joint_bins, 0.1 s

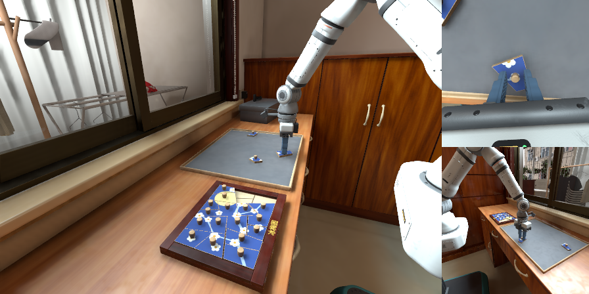R joints 20 37 112 0 31 -40, 525 -171 29, -1 0 -100, 34 -94 0, 26. Torso joints 485. Camera 289 633 369, 53 -76 -37, -83 -56 -3

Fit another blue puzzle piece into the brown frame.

128 128 128 128 128 128 1 128
